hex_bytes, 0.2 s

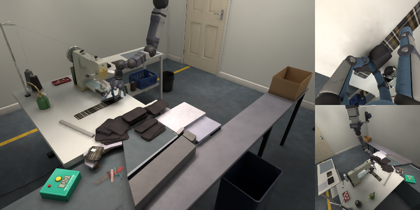R -317 793 1347, -25 97 -6, -69 -14 71, 1, tips 0 -4 144, 98 0 142, -1 13 144, -92 0 144. Base. Camera 1621, 0 54 84, 100 1 0

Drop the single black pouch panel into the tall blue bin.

8617526D88919397E2FFF80080080080080080080080080080F80080B800800800
